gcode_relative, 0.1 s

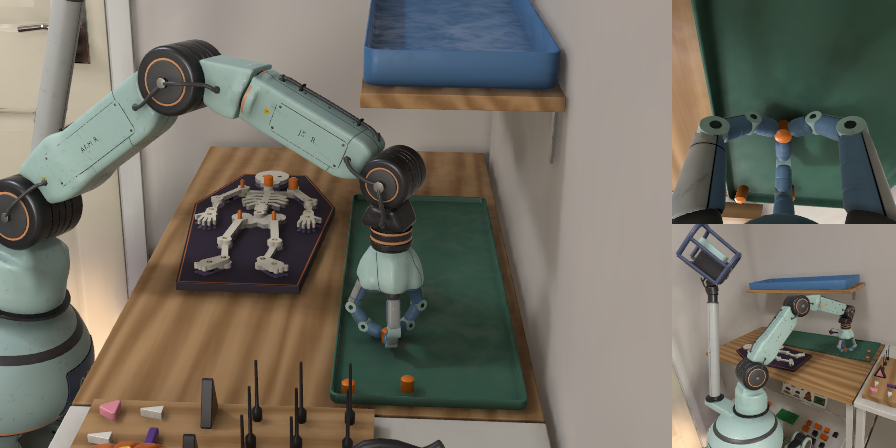R 568 -208 11, 0 0 -100, 93 -37 0, 13, tips 0 -15 132, 13 7 132, -12 6 132. Base. Camera 566 -1541 745, -5 92 -38, 100 6 1

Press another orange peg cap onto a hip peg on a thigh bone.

G91 G1 X-0.1 Y1.0 Z4.5 A0.0 B0.0 C0.0 S0.0
